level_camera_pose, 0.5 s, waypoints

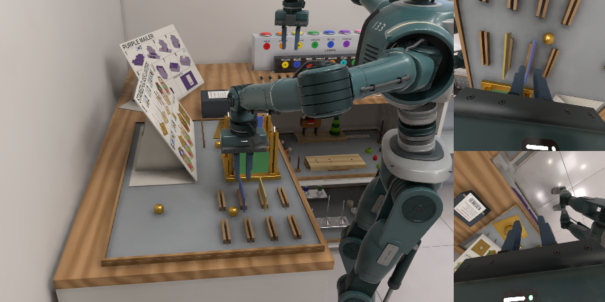R 221 380 1535, 0 100 0, 97 0 -26, 32. L 37 568 961, 0 100 0, -100 0 -9, 18. Base. Camera 665, 0 46 89, 100 1 0
R555595634500600500597500474032 L509642490500600500400500491018 B500500500

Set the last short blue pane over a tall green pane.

L509653491500600500400500491018
